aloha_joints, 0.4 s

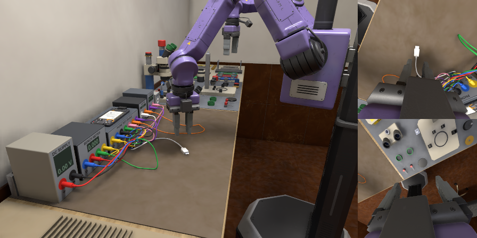R joints 139 39 61 106 94 104 -157, 447 -142 260, 0 0 -100, 0 -100 0, 94. L joints 150 1 -39 122 42 -43 89, 359 452 76, 1 -1 -100, 66 75 0, 29. Torso joints 637. Base. Camera -35 1086 412, 50 -78 -37, -84 -54 0
[2.621, 0.022, -0.672, 2.138, 0.727, -0.743, 1.555, 0.31, 2.430, 0.673, 1.063, 1.842, 1.644, 1.817, -2.736, 1.00, 0.637, 0.000, 0.000, 0.000]

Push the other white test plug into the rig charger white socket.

[2.616, 0.025, -0.692, 2.161, 0.751, -0.724, 1.593, 0.31, 2.430, 0.674, 1.063, 1.842, 1.644, 1.816, -2.736, 1.00, 0.637, 0.000, 0.000, 0.000]
